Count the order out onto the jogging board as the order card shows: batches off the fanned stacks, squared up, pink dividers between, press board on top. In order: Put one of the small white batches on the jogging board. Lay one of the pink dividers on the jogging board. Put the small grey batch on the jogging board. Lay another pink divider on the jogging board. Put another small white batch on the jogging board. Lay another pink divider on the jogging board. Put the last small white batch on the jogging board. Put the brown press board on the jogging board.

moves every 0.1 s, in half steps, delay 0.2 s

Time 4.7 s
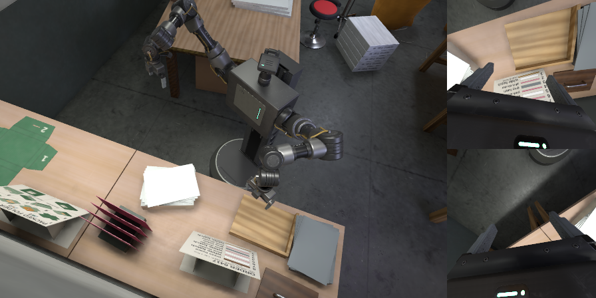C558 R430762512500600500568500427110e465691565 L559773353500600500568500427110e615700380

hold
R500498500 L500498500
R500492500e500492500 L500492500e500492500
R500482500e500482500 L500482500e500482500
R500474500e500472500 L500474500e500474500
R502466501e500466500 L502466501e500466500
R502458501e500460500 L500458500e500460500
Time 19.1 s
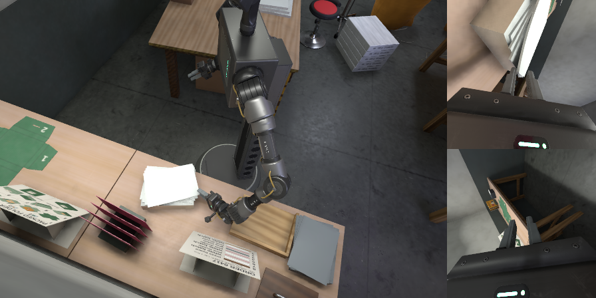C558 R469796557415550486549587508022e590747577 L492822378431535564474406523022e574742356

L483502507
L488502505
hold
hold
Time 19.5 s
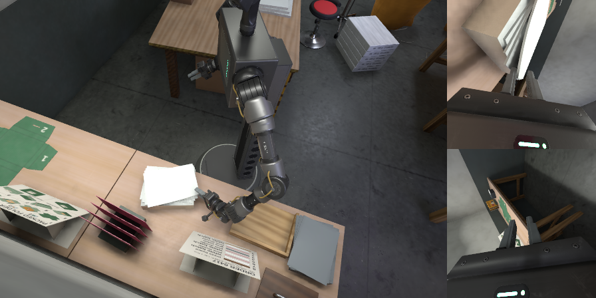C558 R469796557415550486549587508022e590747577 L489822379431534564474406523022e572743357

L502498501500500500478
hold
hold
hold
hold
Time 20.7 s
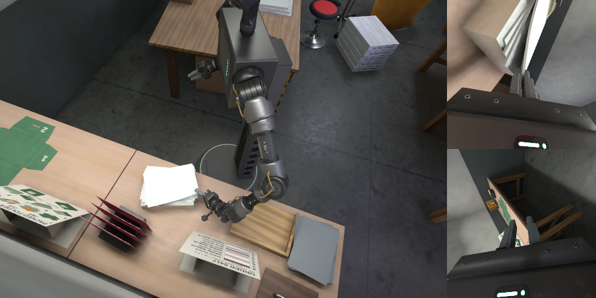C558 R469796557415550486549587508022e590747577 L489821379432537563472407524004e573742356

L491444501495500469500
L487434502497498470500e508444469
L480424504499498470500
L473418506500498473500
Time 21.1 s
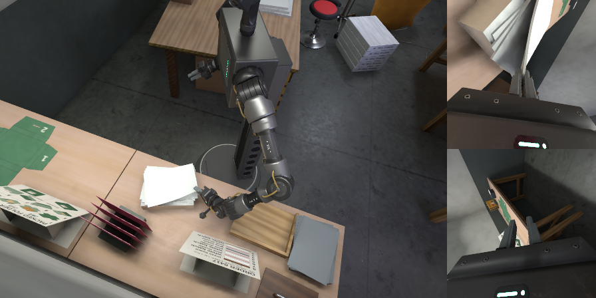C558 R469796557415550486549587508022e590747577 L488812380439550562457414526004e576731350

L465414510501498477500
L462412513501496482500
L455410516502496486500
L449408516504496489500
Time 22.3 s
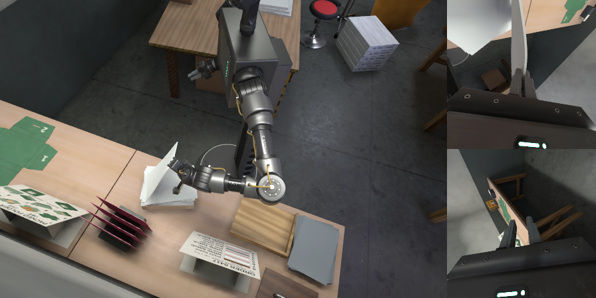C558 R469796557415550486549587508022e590747577 L460760388452564560433429521004e553704334

L451414523501496503500
L465414525502494507500
L487418523503490511500
L505424518504486514500
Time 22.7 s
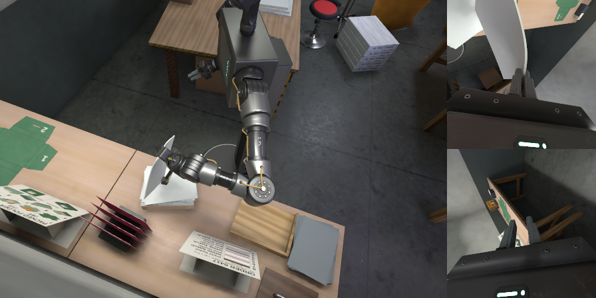C558 R469796556415550486549587508022e590747577 L450744392450563559433429520004e544709335

L515440511505484512500
L513458504504488508500
L506476502503494505500
hold
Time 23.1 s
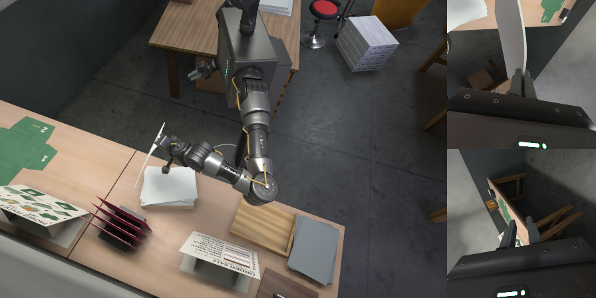C558 R469796557415550485549587508022e590747577 L451730395440558555437423513004e549701333

hold
hold
L500498500
hold
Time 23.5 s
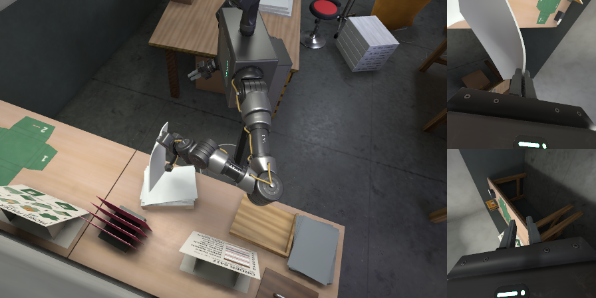C558 R469796557415550486549587508022e590747577 L451729395439557555438423511004e550701333

hold
hold
hold
B500500504
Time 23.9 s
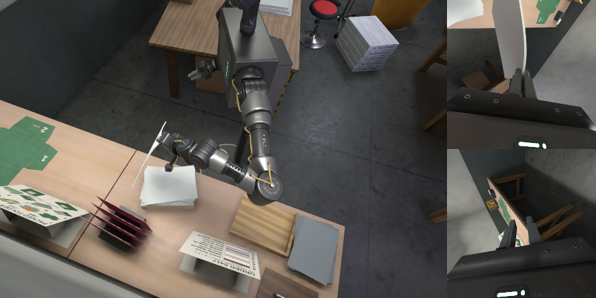C558 R469796557415550486549587508022e590747577 L451729395439557555438423511004e550701334

B500500512
B500500523
L500498500501498503500 B500500533
L501498498 B500500542
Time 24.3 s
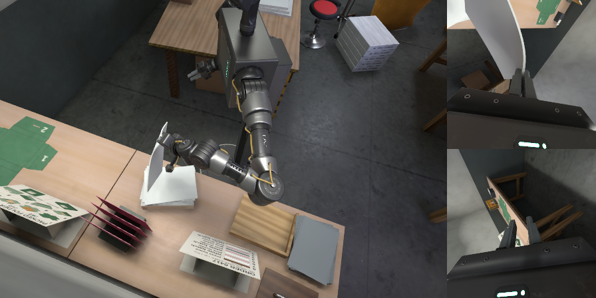C558 R467796554415550483549587510022e587747578 L454729392437557553437423510004e555701334

R501500498 B500500550
B500500558
L502500501 B500500565
R500500500 B500500572
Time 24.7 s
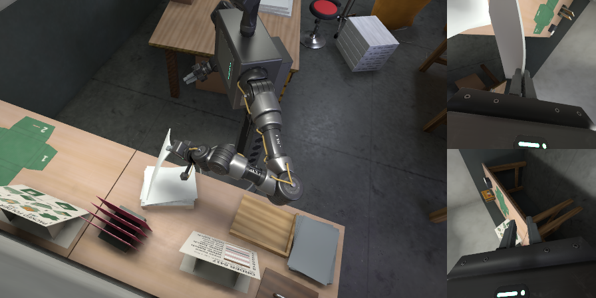C558 R461796544418550473548587515022e575747583 L467729382431557545437422502004e577702336

B500500577
B500500582
B500500584
R500500500 L500498500 B500500586
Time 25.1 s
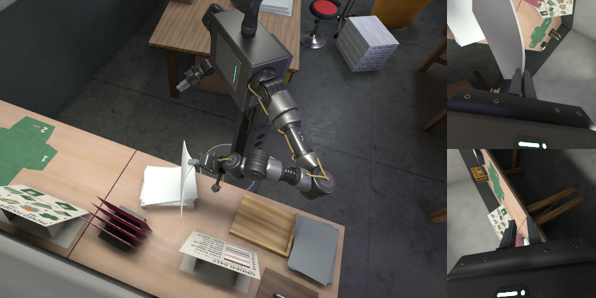C558 R451796522426550455543587526022e556747586 L496729366422557527439422487004e610703346

B500500587
B500500586
B500500584
L499498502 B500500581
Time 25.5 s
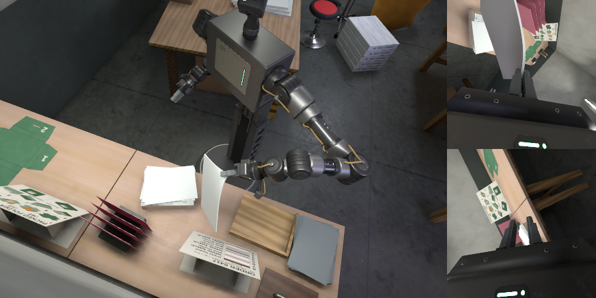C558 R448796501438550440536587535022e533748585 L525729357418557510443422474004e645703366

B500500577
B500500572
B500500566
B500500558
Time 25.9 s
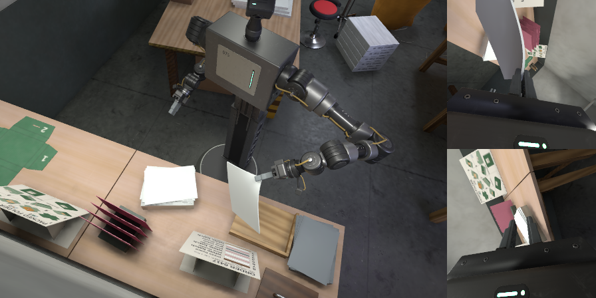C558 R449796475455550426526587543022e513748580 L560729356418557489451422461004e671703390

B500500550
L496498499 B500500542
R497500501 B500500533
B500500522
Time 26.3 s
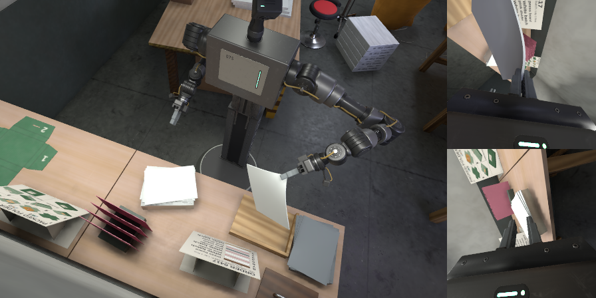C558 R453796462465550421520587546022e501748573 L579729359421557478457422454004e685703410

L498500499502500501500 B500500513
R499500502 L496500499 B497500505
B487500500
B471500499
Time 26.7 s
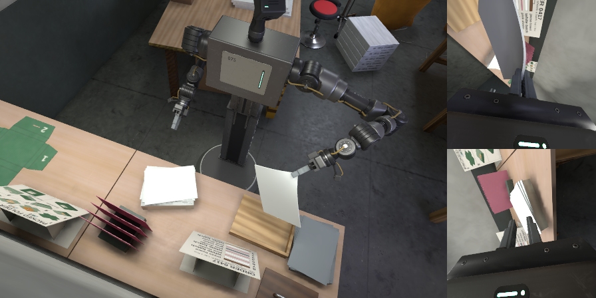C558 R455796456470550419517587547022e497747572 L586729360422557474460422452004e689702416

B456500499
B445500499
B441500499
L500496506 B443500500
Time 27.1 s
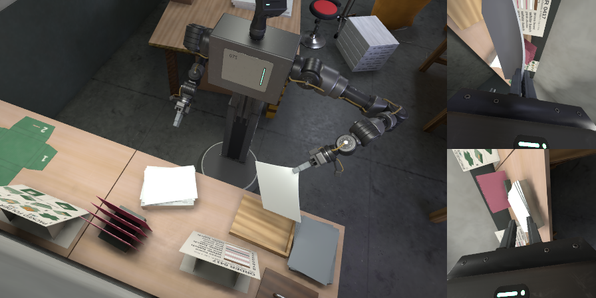C558 R459797468470550419518586547022e503747587 L590729371422557474459423451004e694701430

B450500500
B463500500
B478500500
hold
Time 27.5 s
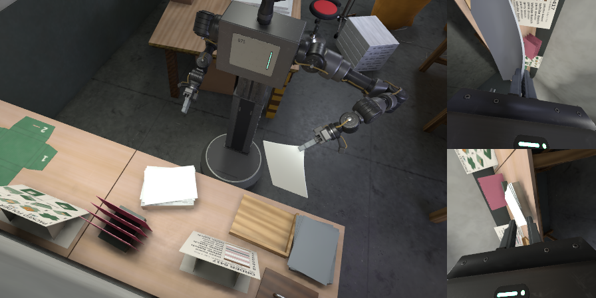C558 R467796490470550419517587547022e510747606 L598728394422557474460422452004e701701450

hold
hold
hold
hold
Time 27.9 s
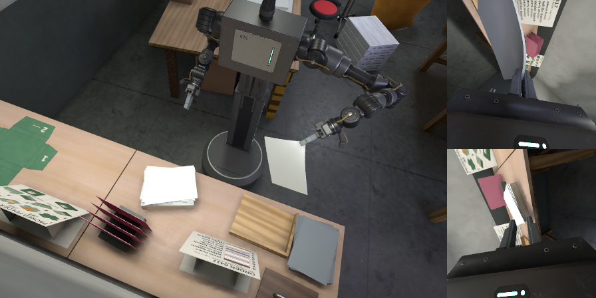C558 R468796493470550419517587547022e511747608 L599729396422557474459423452004e702701452

hold
hold
L499500497
hold
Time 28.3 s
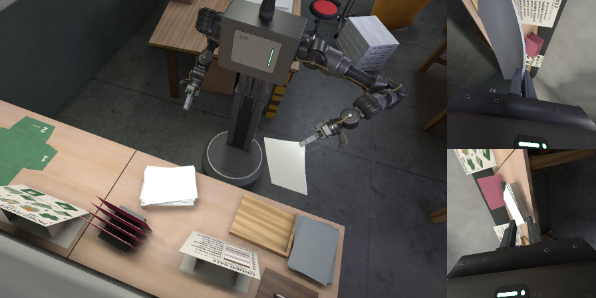C558 R468796493470550419517587547022e511747608 L599728397422557474460422452004e702701452

hold
hold
hold
hold
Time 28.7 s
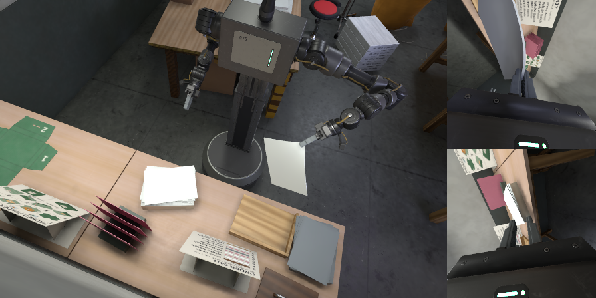C558 R468796493470550419517587547022e511747608 L599729396422557474459423451004e702702452

hold
hold
hold
hold
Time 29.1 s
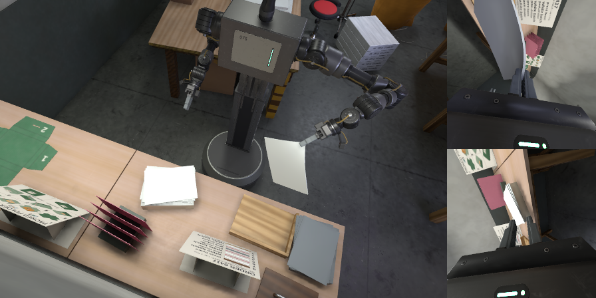C558 R468796493470550419517587547022e511747608 L599729396422557474459423452004e702702452

hold
hold
hold
hold
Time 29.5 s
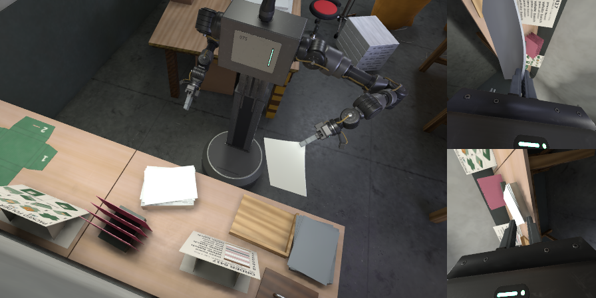C558 R468796493470550419517587547022e511747608 L599729397422557474459422452004e702702452

hold
hold
hold
hold
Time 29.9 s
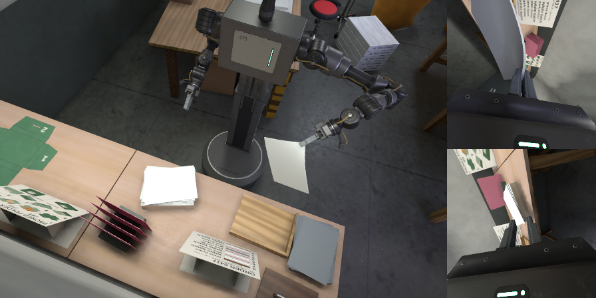C558 R468796493470550419517587547022e511747608 L599729397422557474459423451004e702702452

hold
hold
hold
hold
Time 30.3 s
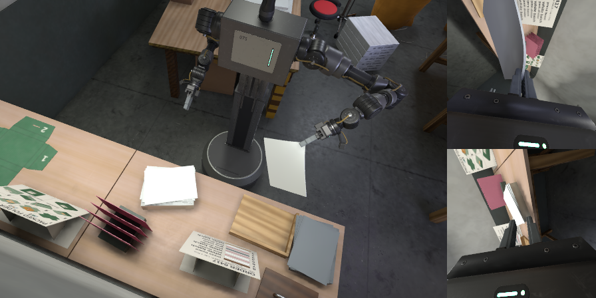C558 R468796493470550419517587547022e511747608 L599729396422557474459422452004e702702452

hold
hold
hold
hold
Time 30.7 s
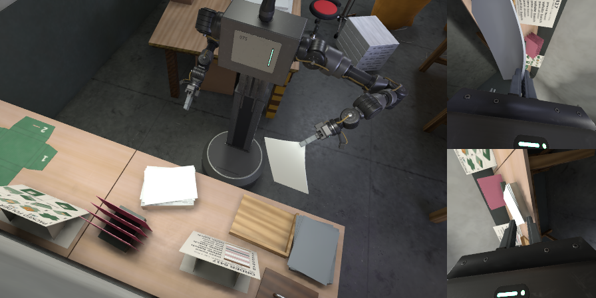C558 R468796493470550419517587547022e511747608 L599729397422557474459423452004e702702452

hold
hold
hold
hold
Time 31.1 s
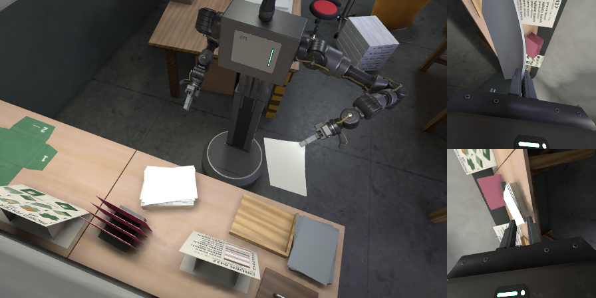C558 R468796493470550419517587547022e511747608 L599729396422557474459422452004e702702452

hold
hold
hold
hold
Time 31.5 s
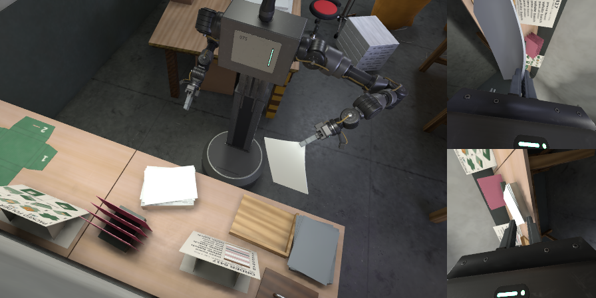C558 R468796493470550419517587547022e511747608 L599729397422557474459423452004e702702452

hold
hold
hold
hold
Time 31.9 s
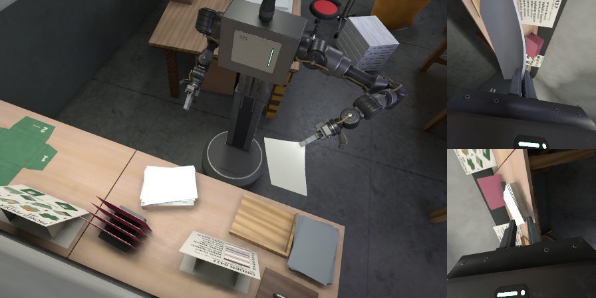C558 R468796493470550419517587547022e511747608 L599729396422557474459422452004e702702452

hold
hold
hold
hold
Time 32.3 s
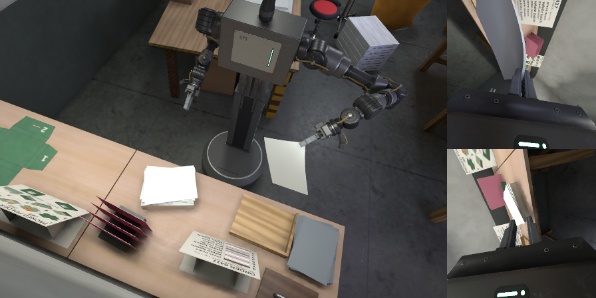C558 R468796493470550419517587547022e511747608 L599729396422557474459423452004e702702452

hold
hold
hold
hold
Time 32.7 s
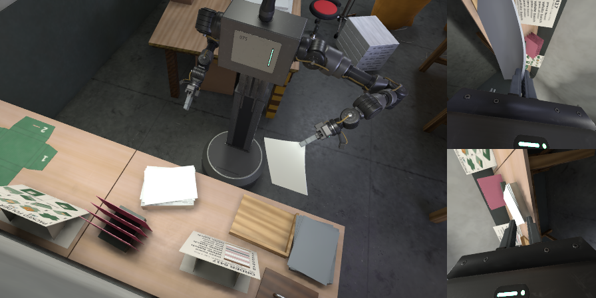C558 R468796493470550419517587547022e511747608 L599729396422557474459423452004e702702452

hold
hold
hold
hold
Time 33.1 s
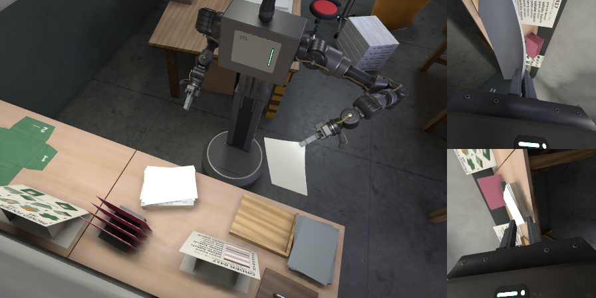C558 R468796493470550419517587547022e511747608 L599729396422557474459423452004e702702452

hold
hold
hold
L498508493499496502500
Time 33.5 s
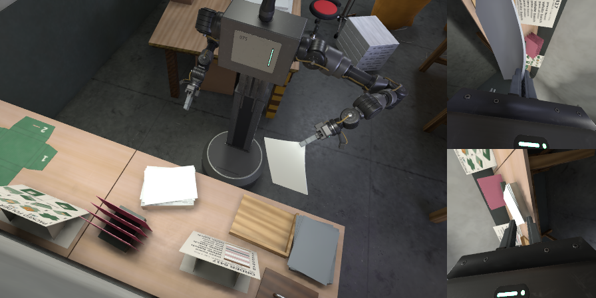C558 R468796493470550419517587547022e511747608 L599729397422557474459423452004e702702452

L499520483499490502500
L499534464501482503500
L497546449501474503500
L497552436499468502500
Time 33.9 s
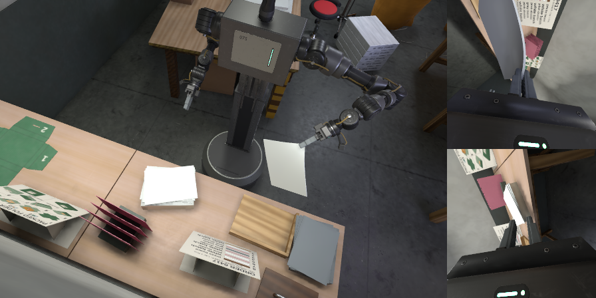C558 R468796493470550419517587547022e511747608 L599731394423557471462422450004e701704451

L496550432500464500500
L495544423500462500500
L490540417502460501500
L485534412502460501500
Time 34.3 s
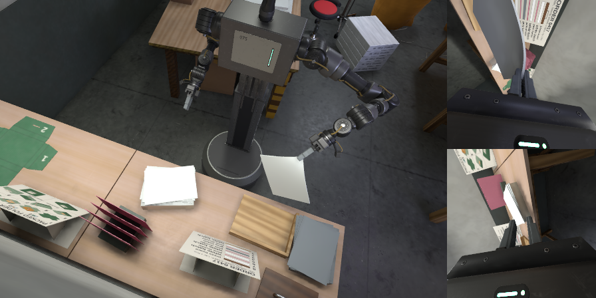C558 R468796493470550419517587547022e511747608 L599741382431557456474423442004e695717446

L485528407502460501500
L486522410500462500500
L487520414500462500500
L488518423503462499500
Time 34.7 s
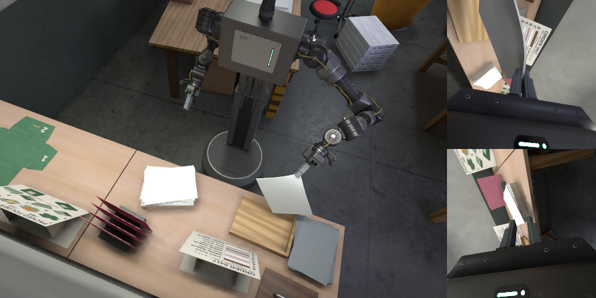C558 R468796493470550419517587547022e511747608 L596748364444557440490424436004e682728437

L490516432503462499500
L491514441503462499500
L494512446502462501500
L494508450504460501500
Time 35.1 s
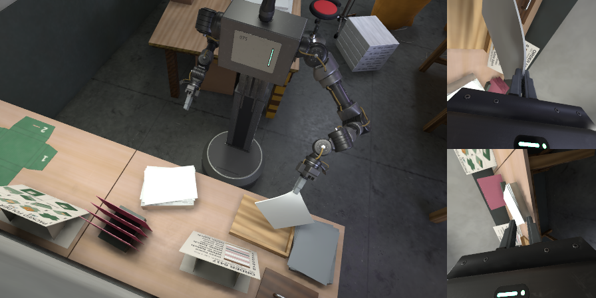C558 R468796493470550419517587547022e511747608 L594752349461559429505425434004e669734428

L495504456504460501500
L493502460504462501500
L493502462504464501500
L492502466504464501500
